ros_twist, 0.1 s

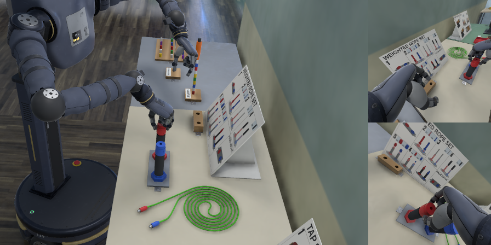R 518 -107 157, 0 0 -100, 92 39 0, 17, tips 14 25 124, 15 69 125, 6 45 63, -11 42 56, -22 41 51. L 481 181 243, -8 -47 -88, -99 17 0, 32, tips 14 -14 124, 15 -79 126, 6 -43 74, -10 -40 66, -22 -39 60. Base. Camera 930 -1209 1024, -23 78 -58, 93 34 9

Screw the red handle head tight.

right_twist: {linear: {x: 0.000, y: 0.000, z: 0.000}, angular: {x: -0.02, y: 0.02, z: -0.16}}
right_gripper: {position: 0.003}
right_thumb: {thumb_x: -0.018, thumb_y: -0.091, thumb_z: 0.020}
right_index: {index_x: -0.010, index_y: 0.099, index_z: 0.020}
right_middle: {middle_x: 0.000, middle_y: 0.000, middle_z: 0.000}
right_ring: {ring_x: 0.000, ring_y: 0.000, ring_z: 0.000}
right_little: {little_x: 0.000, little_y: 0.000, little_z: 0.000}
left_twist: {linear: {x: 0.000, y: 0.000, z: 0.000}, angular: {x: 0.00, y: 0.00, z: 0.00}}
left_gripper: {position: 0.032}
left_thumb: {thumb_x: 0.000, thumb_y: 0.000, thumb_z: 0.000}
left_index: {index_x: 0.000, index_y: 0.000, index_z: 0.000}
left_middle: {middle_x: 0.000, middle_y: 0.000, middle_z: 0.000}
left_ring: {ring_x: 0.000, ring_y: 0.000, ring_z: 0.000}
left_little: {little_x: 0.000, little_y: 0.000, little_z: 0.000}
cmd_vel: {linear: {x: 0.000, y: 0.000}, angular: {z: 0.00}}
